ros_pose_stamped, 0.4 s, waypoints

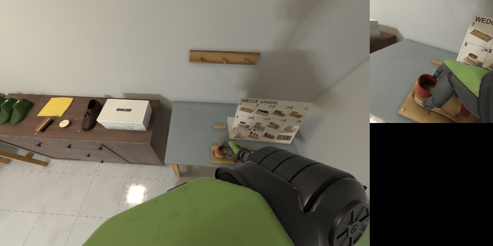R 267 -347 71, 19 32 -93, 90 -44 3, 33, tips 16 13 124, 15 77 125, 7 45 63, -10 43 57. Base. Head -22 58. Camera 114 -27 815, 49 -20 -85, -38 -93 0
pose: {position: {x: 0.2673, y: -0.3473, z: 0.0707}, orientation: {x: -0.831, y: -0.522, z: -0.167, w: 0.089}}
gripper: {position: 0.0335}
thumb: {thumb_x: 0.0163, thumb_y: 0.0128, thumb_z: 0.1242}
index: {index_x: 0.0151, index_y: 0.0774, index_z: 0.1250}
middle: {middle_x: 0.0065, middle_y: 0.0450, middle_z: 0.0629}
ring: {ring_x: -0.0099, ring_y: 0.0431, ring_z: 0.0565}
base: {forward: 0.0000, left: 0.0000, turn_left: 0.000}
head: {pan: -0.385, tilt: 1.012}

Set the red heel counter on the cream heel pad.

pose: {position: {x: 0.2662, y: -0.3458, z: 0.0821}, orientation: {x: -0.830, y: -0.524, z: -0.161, w: 0.098}}
gripper: {position: 0.0377}
thumb: {thumb_x: 0.0159, thumb_y: 0.0103, thumb_z: 0.1242}
index: {index_x: 0.0151, index_y: 0.0828, index_z: 0.1250}
middle: {middle_x: 0.0065, middle_y: 0.0433, middle_z: 0.0715}
ring: {ring_x: -0.0098, ring_y: 0.0415, ring_z: 0.0629}
